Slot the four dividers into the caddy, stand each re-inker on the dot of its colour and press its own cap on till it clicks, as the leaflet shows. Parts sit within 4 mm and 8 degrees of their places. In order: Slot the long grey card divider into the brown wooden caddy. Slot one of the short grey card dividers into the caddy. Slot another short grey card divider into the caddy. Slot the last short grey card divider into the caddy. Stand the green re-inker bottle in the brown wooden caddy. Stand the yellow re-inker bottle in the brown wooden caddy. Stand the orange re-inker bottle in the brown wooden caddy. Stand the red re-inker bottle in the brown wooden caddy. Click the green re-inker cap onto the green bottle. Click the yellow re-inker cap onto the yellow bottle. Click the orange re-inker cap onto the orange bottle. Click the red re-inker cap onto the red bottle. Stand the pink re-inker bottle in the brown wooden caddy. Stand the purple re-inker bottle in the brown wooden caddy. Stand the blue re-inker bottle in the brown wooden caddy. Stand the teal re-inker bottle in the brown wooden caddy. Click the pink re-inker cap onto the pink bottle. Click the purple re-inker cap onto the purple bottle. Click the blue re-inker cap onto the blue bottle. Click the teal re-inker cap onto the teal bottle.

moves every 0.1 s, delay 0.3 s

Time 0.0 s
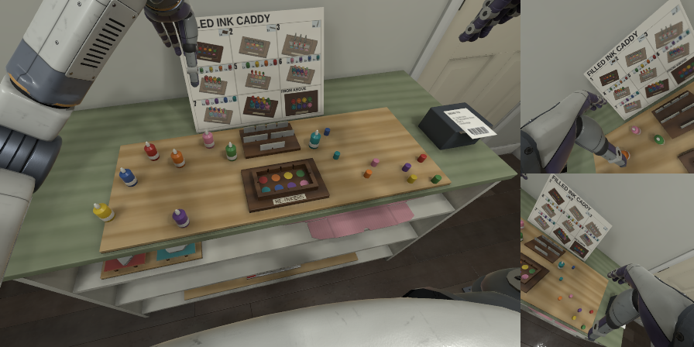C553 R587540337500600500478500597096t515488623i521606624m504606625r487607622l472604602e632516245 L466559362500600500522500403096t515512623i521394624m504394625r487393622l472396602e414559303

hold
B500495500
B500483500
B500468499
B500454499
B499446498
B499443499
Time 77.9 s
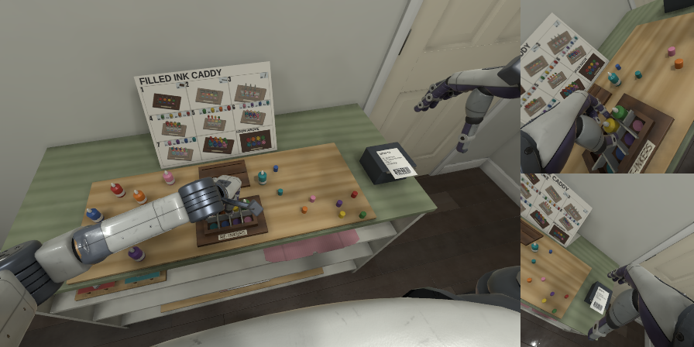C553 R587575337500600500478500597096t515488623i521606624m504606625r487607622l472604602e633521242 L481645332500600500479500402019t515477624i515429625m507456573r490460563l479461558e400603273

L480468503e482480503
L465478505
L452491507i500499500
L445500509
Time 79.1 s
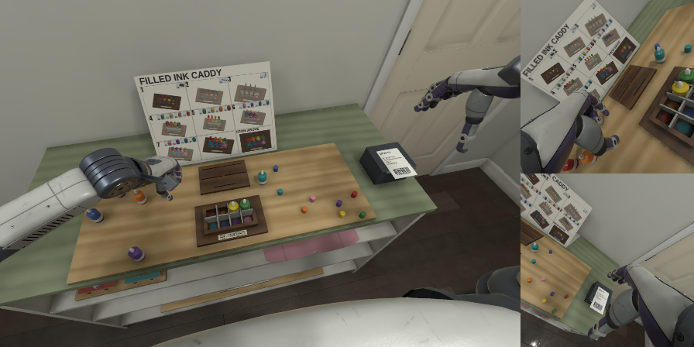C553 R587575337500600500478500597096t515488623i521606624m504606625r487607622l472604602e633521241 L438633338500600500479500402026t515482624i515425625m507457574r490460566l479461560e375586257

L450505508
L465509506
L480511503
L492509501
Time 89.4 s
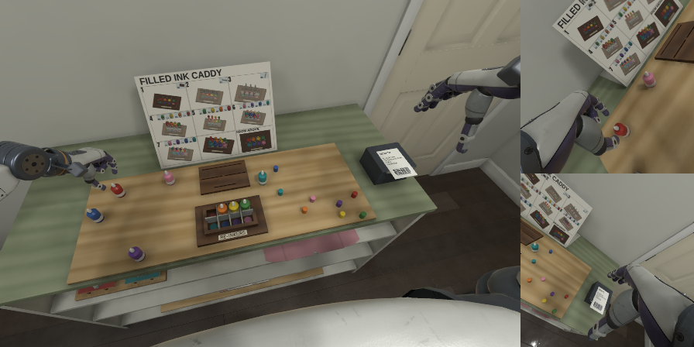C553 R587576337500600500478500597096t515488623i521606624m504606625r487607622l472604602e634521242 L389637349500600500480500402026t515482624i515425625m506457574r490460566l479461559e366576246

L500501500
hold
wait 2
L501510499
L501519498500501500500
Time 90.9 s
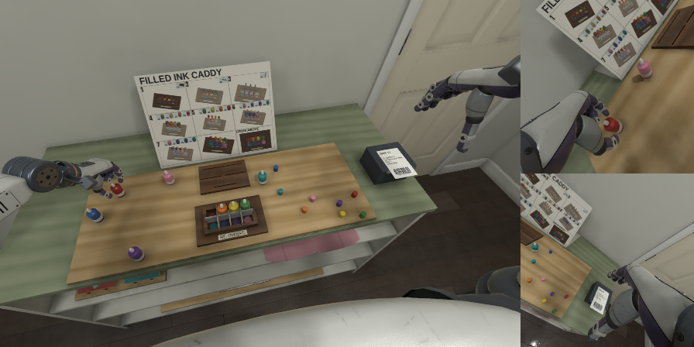C553 R587575337500600500478500597096t515488623i521606624m504606625r487607622l472604602e633521242 L389648348500600500479500402026t515482624i515425625m506457574r490460566l479461559e367579247

Lt500496500i500504500
Lt500496500i500504500
Lt500496500i500504500
Lt500496500i500504500
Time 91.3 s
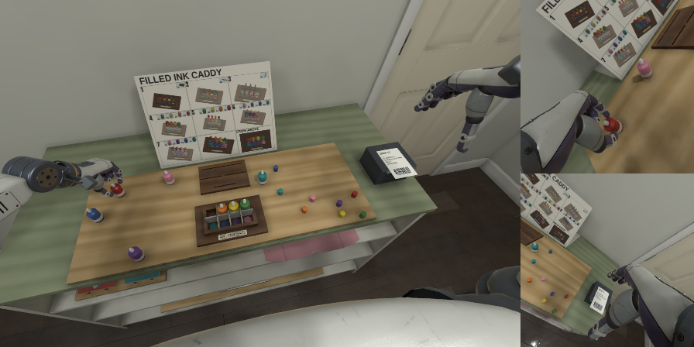C553 R587575337500600500478500597096t515488623i521606624m504606625r487607622l472604602e633521242 L389648348500600500479500402018t515476624i515429625m506457574r490460566l479461559e368579247

L500498500t500499500i500501500
L500489500t500495499i500505499m500500499r500500499
L500477501t501490497i501510497m500500497r500500497l500500497
L501462501t501487496i501513496l501500497
L504454499m500500497r500500497
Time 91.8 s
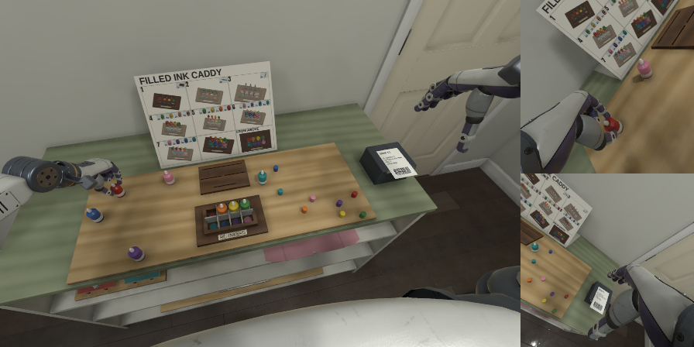C553 R587575337500600500478500597096t515488623i521606624m504606625r487607622l472604602e633521242 L389647348500600500479500402013t515472625i515432626m506457574r490460566l479461559e367579247

L519458494t501487497i502512497m500500497r500500497l501499498
L534468490m500500497l500500498
L548482487m500500497r500500497l500500498
L554492486m500500497r500499497l500500498
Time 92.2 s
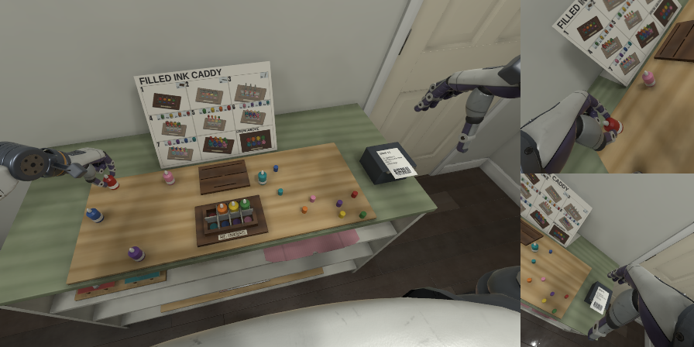C553 R587575337500600500478500597096t515488623i521606624m504606625r487607622l472604602e633521241 L389634348500600500479500402011t515471624i515434625m506456571r490460563l479461557e366574246

L557499484
L556499484i501513497m500500497r500499498l500499498e506507512
L556498484e508508516
L556497485e511511520
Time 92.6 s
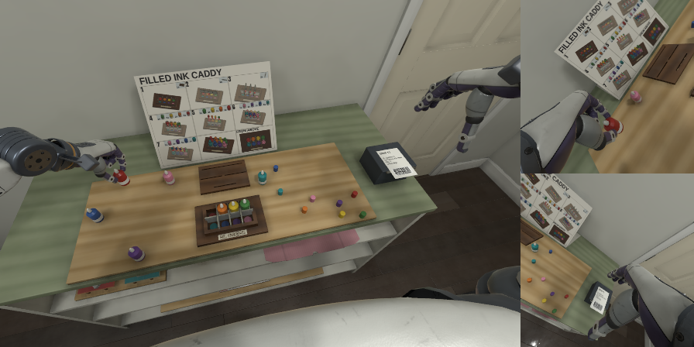C553 R587575337500600500478500597096t515488623i521606624m504606625r487607622l472604602e633521242 L406625344500600500479500402011t515471624i516433625m506456567r490460559l479460554e365573245

L556499485m500499498r500499499l500499499e514515522
L557499485e517516526
L557498484e520516528
L555499485r500499499
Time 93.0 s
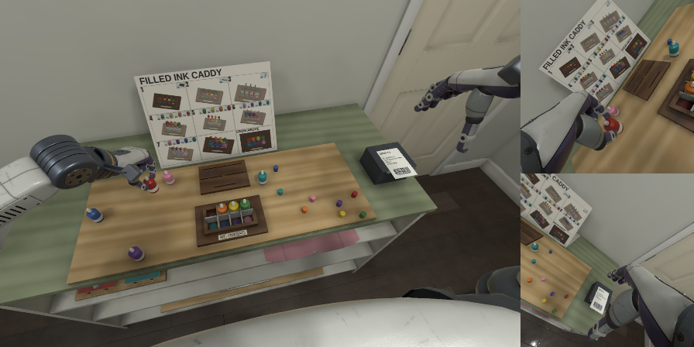C553 R587575337500600500478500597096t515488623i521606624m504606625r487607622l472604602e633521242 L429625337500600500479500402011t515471624i515433625m506456565r490459557l478459552e368577251

L553506485
L547514487
L530520491
L513521496
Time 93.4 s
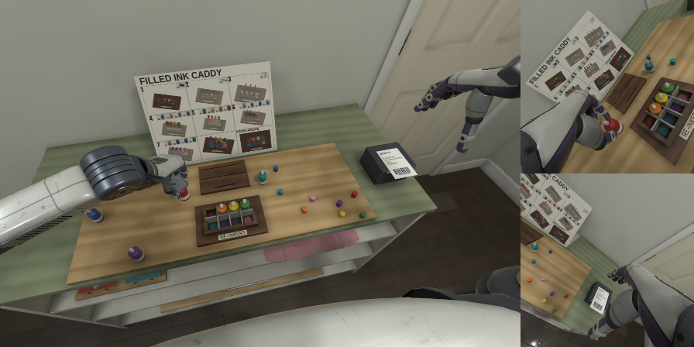C553 R587575337500600500478500597096t515488623i521606624m504606625r487607622l472604602e633521242 L452625331500600500479500402011t515471624i515433625m506455563r490458556l478459551e376584262

L502517499
L500508500
hold
hold
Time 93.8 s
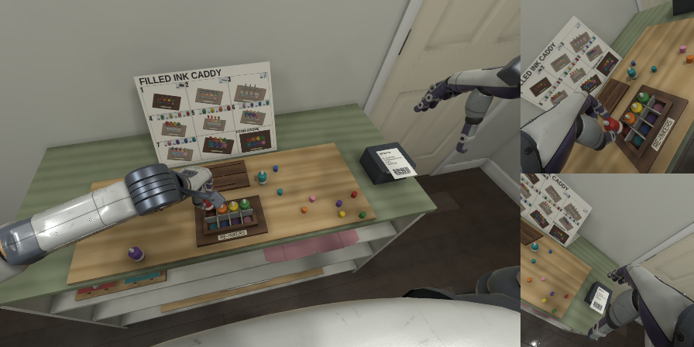C553 R587576337500600500478500597096t515488623i521606624m504606625r487607622l472604602e633521241 L465631327500600500479500402011t515471624i515433625m506455563r490457556l478458551e384591267

L500500500
hold
hold
hold
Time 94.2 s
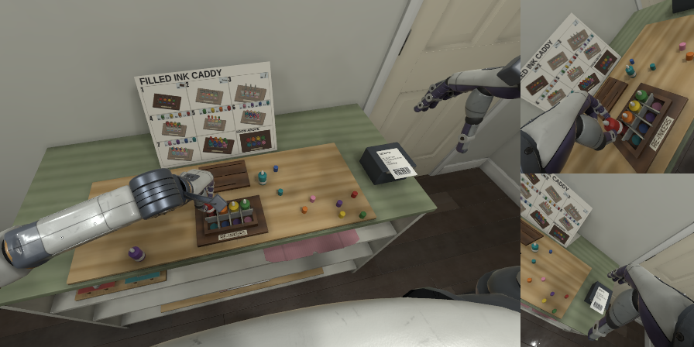C553 R587576337500600500478500597096t515488623i521606624m504606625r487607622l472604602e633521242 L465633328500600500479500402011t515471624i515433625m506455563r490457556l478458551e384592267

hold
L500505500
L500509500
L500511500
L500511500
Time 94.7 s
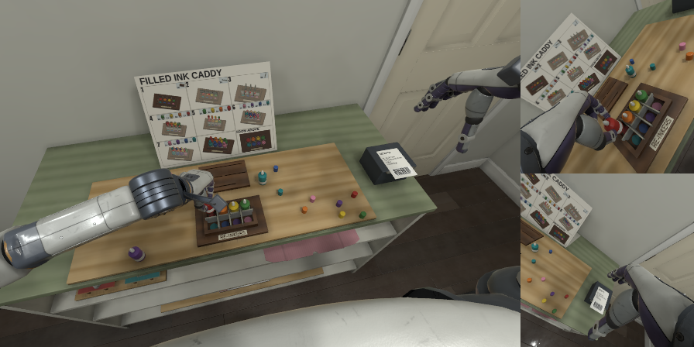C553 R587576337500600500478500597096t515488623i521606624m504606625r487607622l472604602e633521242 L465634328500600500479500402011t515471624i515433625m506455563r490457556l478458551e384592267

L500514500e500502498
L500516500
L500516500
L500515499
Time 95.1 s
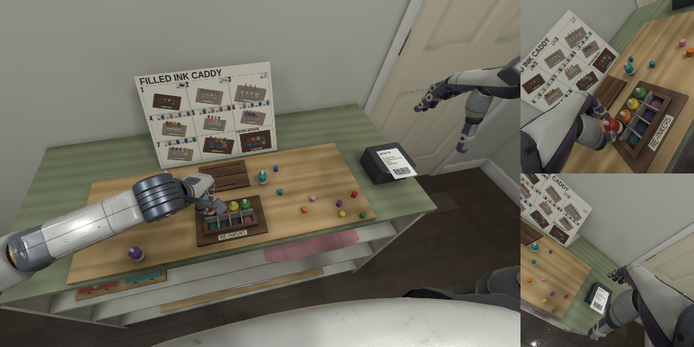C553 R587576337500600500478500597096t515488623i521606624m504606625r487607622l472604602e633521242 L465637328500600500479500402011t515471624i515433625m506455563r490457556l478458551e385594266

L500510500t500488496
hold
hold
hold
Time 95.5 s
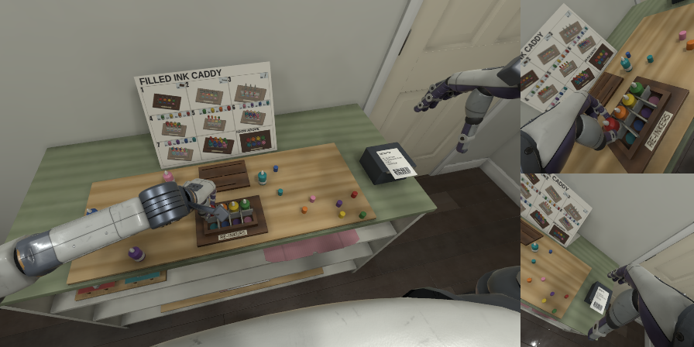C553 R587576337500600500478500597096t515488623i521606624m504606625r487607622l472604602e633521242 L465644327500600500479500402011t515471624i515433625m506455563r490457556l478458551e385596265

hold
Rr500499500
Ri501500500m501500500r500480501l501492504
Ri502500500m502500500r501448487l503463506
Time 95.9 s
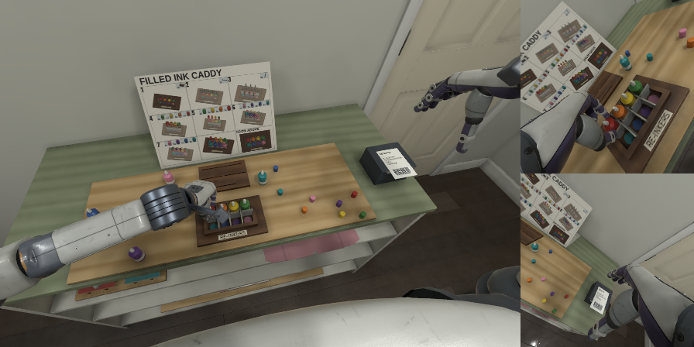C553 R587576337500600500478500597096t515488623i521606624m504606625r487607622l472604602e633521242 L465645328500600500479500402011t514471624i515434625m506455563r490457556l478458551e385596264

Ri502500500r502437457l507439486
Rr502458447l506446460
Rr502486460l505473456
Rr501499487l501496474
Rr500500498l500500491
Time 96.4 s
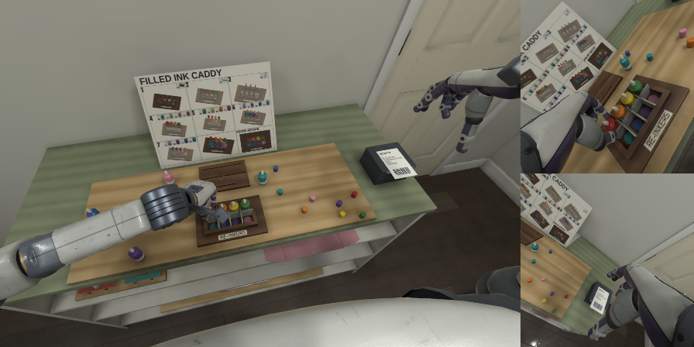C553 R587576337500600500478500597096t515488623i523605624m506606625r488554607l474565607e633521242 L465645328500600500479500402011t514471624i515434625m506455563r490457556l478458551e385596264

R500502500t500505501i501493501m500494500r500500497l500501494 Lt501491498i502510498
R499509499500498500500t500512501i501485501m500488500 Lt500497499i500503499
R497520498500496500500t500512501i500486501m500488500 Lt500501500i500499500
R495534497501494500500t500513500i500489500m500488500 Lt500503500i500497500
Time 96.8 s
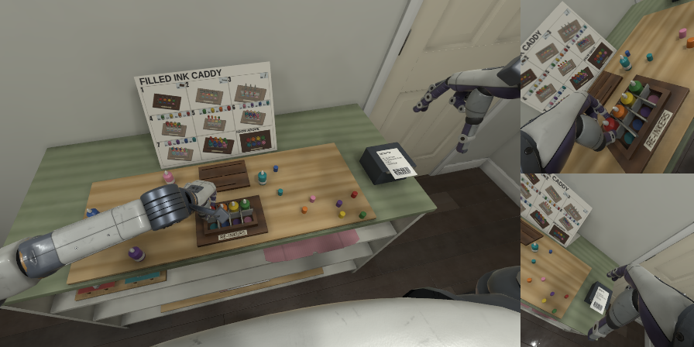C553 R587576337500600500478500597096t515488623i523606624m506606625r490540570l479539564e633521242 L465645328500600500479500402011t514471624i515434625m506455563r490457556l478458551e385596264

R493545496501492500500t500512500i500489500m500488500 Lt500504500i500496500
R493550495502491501500t500513500i500489500m500488500
R493552495502491501500t500513500i500489500m501488500 L500499500
R492553494501491501500t500511500i500488500m501488500 L500491500t501502500m500501505r500500503l500501501
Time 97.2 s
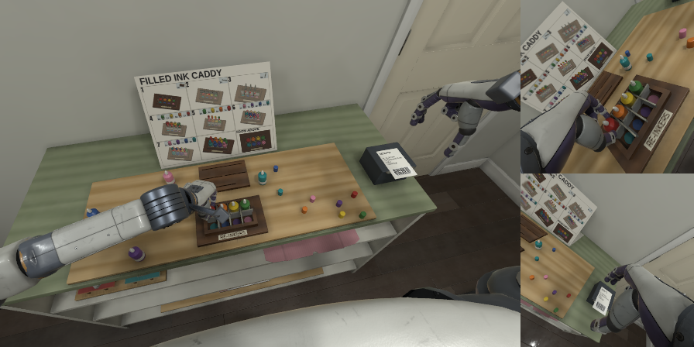C553 R586583336500600500473500596075t515501624i524590626m506593625r490540566l479539559e634522242 L465645328500600500479500402014t514473624i515432626m506455563r490457556l478458551e385596264

R492553494501490500500t500510500i500495500m500488500 L499480500t501505500i500497500m500502507r500501504l501502505
R493552495502490500500t500508500i500494500m500495500 L493469500m500502508r500502507l500501504
R493552495502491501500t500502500m500496500 L485465499m500500506r500501504l500501503
R492552495501491501500i500499500m500499500 L469470499m500499504r499499503l500500502
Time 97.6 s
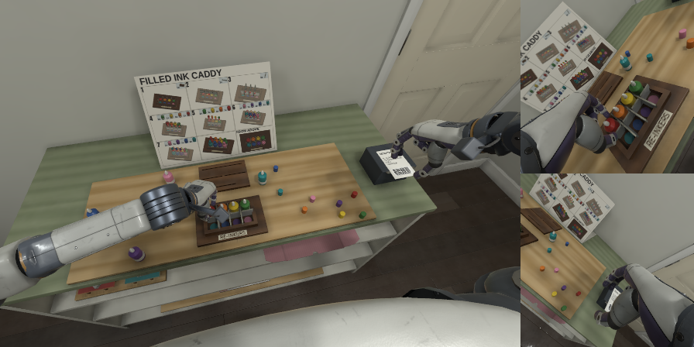C553 R583604334499600502461498592045t515517624i524575626m507577625r490540566l479539559e635525247 L465644328500600500479500402019t514476624i515429626m506456564r490457557l478459552e385596265

R492552495501491501500t500505499i500496499m500495499r500500499 L456480498r500500502e470473476
R493551495501491500500t500502500i500499500m500499500r500500501 L449488498r500500502l501500502e468472467
R493548495501491500500t500506499i500496499m500497499r500500499 L448490498m500500501e471473464
R495539497501494500500t500499500i500501500m500501500r500500501 L447491498r500501501l500500502
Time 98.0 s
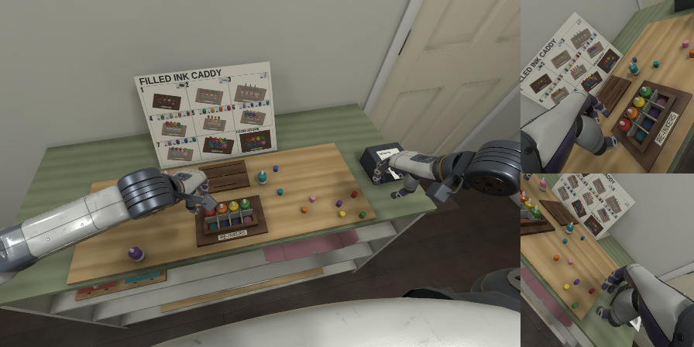C553 R580625332497600504449496586033t515522624i524570626m506570625r490540566l479539559e637534256 L459631327500600500479500402024t515480624i515426626m506457573r490459563l478460556e380589263

R498527498501497500500 L447492498r500501501
R499514500500499500500 L447491498r500501501l500500501
R500506500500499500500 L447491498
R500501500 L447491498r500500501
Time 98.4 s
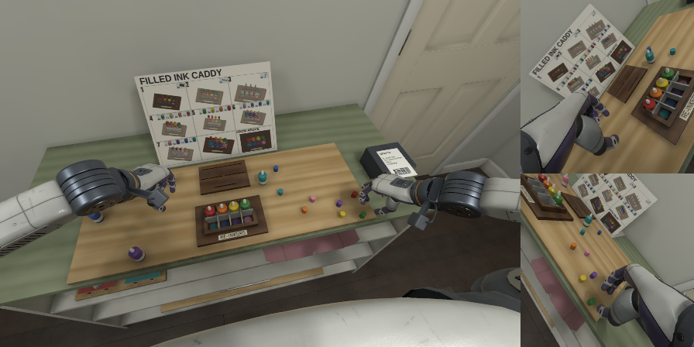C553 R577644330496600504440494579026t515527624i524567625m506568625r490540566l479539559e638545264 L438627326500600500479500402024t515481624i515426626m506457574r490459565l479460558e368578249

L450491498
R500500500 L460493498
L472495499
L485498500
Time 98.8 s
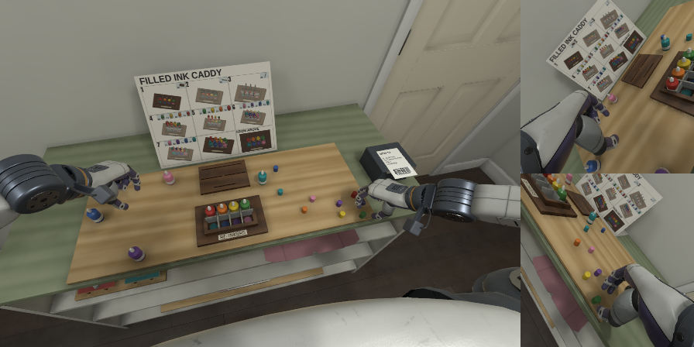C553 R577648330496600505438494578029t515525624i524569625m506569625r490540566l479539559e637547265 L417623325500600500479500402024t515481624i515426626m506457574r490460566l478460559e362569235

hold
L499500500
hold
hold
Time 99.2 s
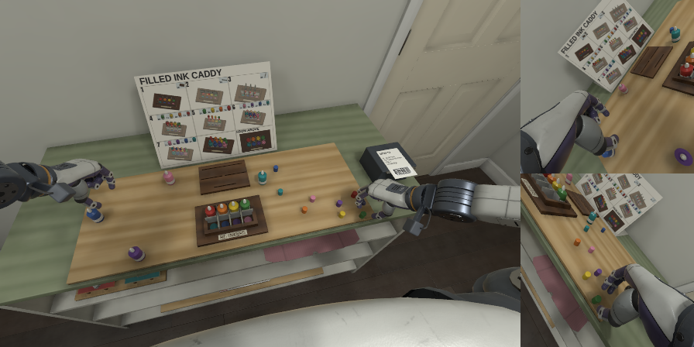C553 R577648330496600505438494579029t515525624i524569625m506569625r490540566l479539559e637547265 L404621325500600500479500402024t515481624i515426626m506457574r490460566l478460559e360564228

R498506499
R496512499
R496516500
R499515500
R500510499
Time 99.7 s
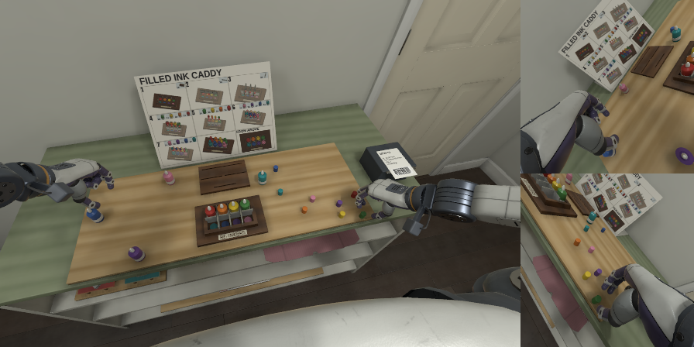C553 R577649330496600505438494579029t515525624i524569625m506569625r490540566l479539559e637548266 L404621325500600500479500402024t515481624i515426626m506457574r490460566l478460559e360564228

hold
hold
R500500501t500504500i500496500m500496500
hold
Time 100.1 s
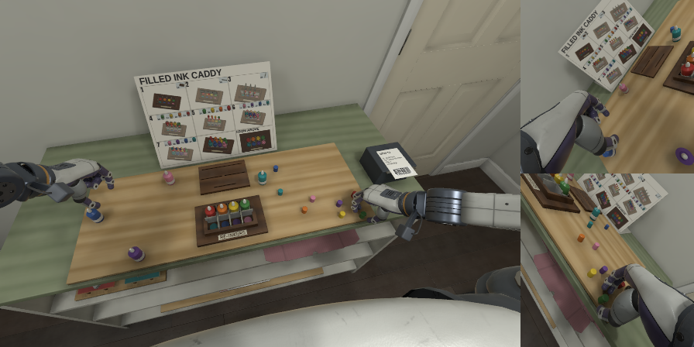C553 R576654330496600505438494578029t515525624i524569625m506569625r490540566l479539559e637552268 L404621325500600500479500402024t515481624i515426626m506457574r490460566l478460559e360564228

Ri500496500m500496500
Rt500503500i500496500m500496500
Rt500503500i500496500m500496500
Ri500496500m500496500
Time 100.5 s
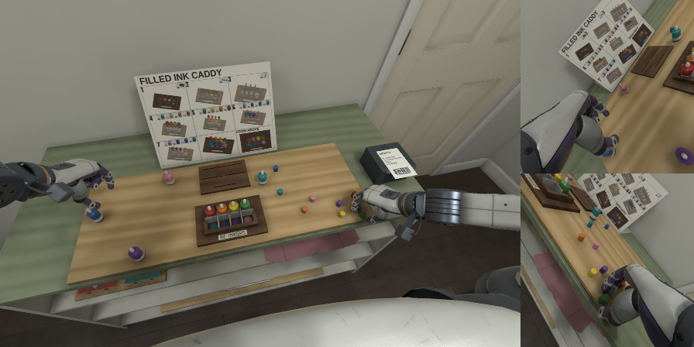C553 R576654330496600505438494579024t515527624i524566625m506566625r490540566l479539559e637552268 L404621325500600500479500402024t515481624i515426626m506457574r490460566l478460559e360564228

Rt500503500i500495500m500496500
Rt500503500i500495500m500496500
Rt500503500i500495500m500496500
Rt500503500i500495500m500495500
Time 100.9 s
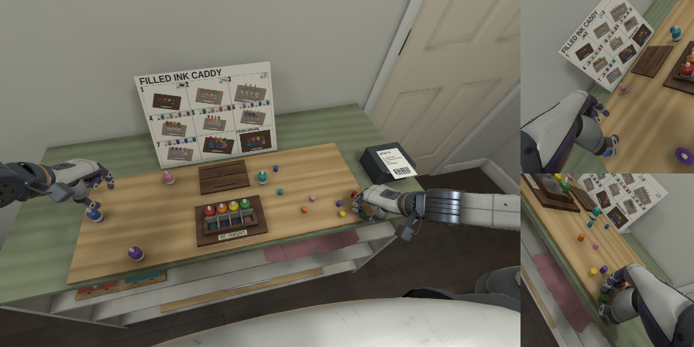C553 R576654330496600505438494579016t515530624i524562625m506561625r490540566l479539559e637552268 L404621325500600500479500402024t515481624i515426626m506457574r490460566l478460559e360564228

R500498500t500499500i500495500m499500500
R500489500t500506499i499498499m500498499r500500499
R500477500t501514496i498496498m500495497r500500497l500500498
R499462499l501500497
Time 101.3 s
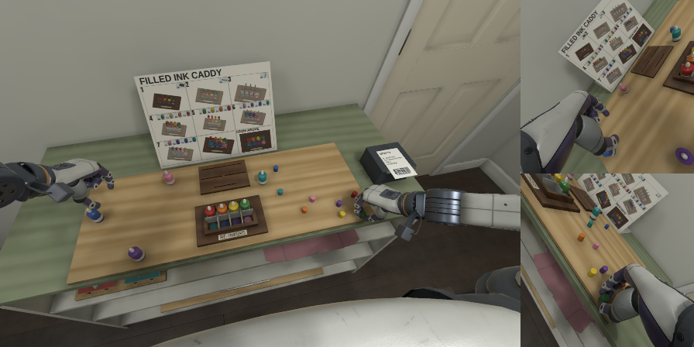C553 R576654330496600505438494579010t515532624i524557626m507557625r490540566l479539559e637552268 L404621325500600500479500402024t515481624i515426626m506457574r490460566l478460559e360564228

R495454499i499495497r500500497
R479459500t502512496i499492497m499493497r500500497l501501498
R461472502t502514496m499492497r500500497l500500498
R448485503t502515495i498492498r500500497l500500498
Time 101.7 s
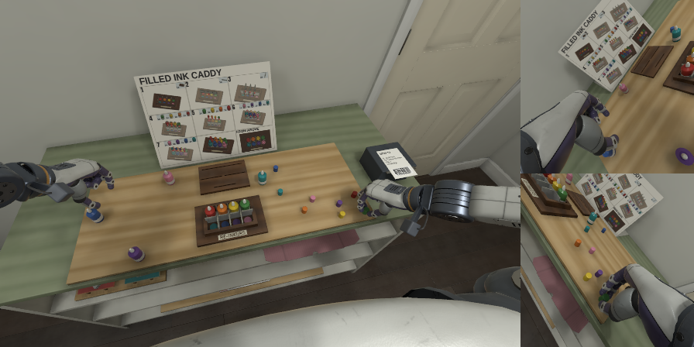C553 R576646330496600505439494579007t515534624i524556626m507557625r490540564l479539558e637547265 L404621325500600500479500402024t515481624i515426626m506457574r490460566l478460559e360564228

R443494504i498492497r500500497l500500498
R441498503t502516495l500501498
R441498503r500501497l500501498
R440498502e477542546
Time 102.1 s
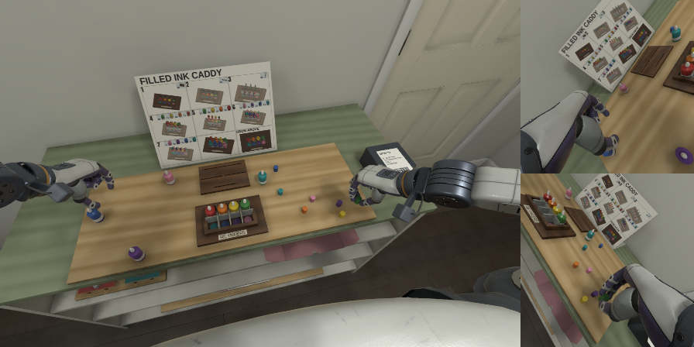C553 R563633331496600505438494578006t515535624i524556625m506556625r490540561l479540555e637547266 L404621325500600500479500402024t515481624i515426626m506457574r490460566l478460559e360564228

R441498503t502517494i498491497m500492496l500501498e471541547
R441499503r499501499e465540547
R440499503e458540546
R440498503m499491496r499502499e453537544
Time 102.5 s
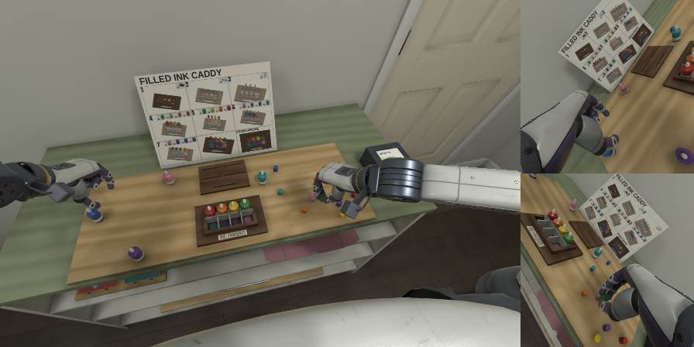C553 R539632332496600505439494579006t515535624i524555625m506556625r490541557l479541552e631564282 L404621325500600500479500402024t515481624i515426626m506457574r490460566l478460559e360564228

R440498502e448533541
R441499502e446529536
R445500502e446524530
R457505502e457518520
